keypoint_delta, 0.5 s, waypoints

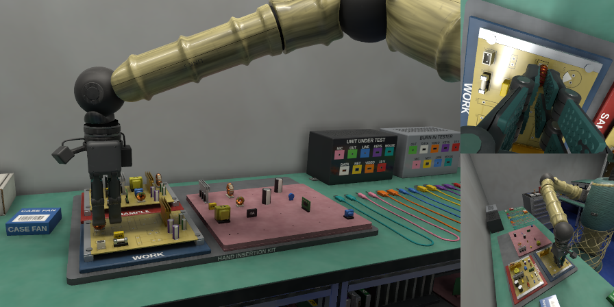R -228 284 673, 0 100 0, -35 0 94, 8. Camera 359, 1 23 97, 100 -3 0

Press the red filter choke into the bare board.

R500509500497500507502500493
